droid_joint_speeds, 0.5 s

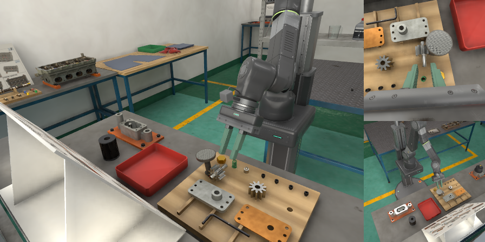R joints -17 30 105 -34 21 53, 586 61 79, 49 -6 -87, -11 -99 0, 26. Torso joints 441. Base. Camera 1056 329 465, -65 -60 -46, -65 76 -7

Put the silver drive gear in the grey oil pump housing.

[0.04, 0.13, -0.01, -0.17, -0.11, 0.16, 0.76, 0.000, 0.000, 0.000, 0.000]
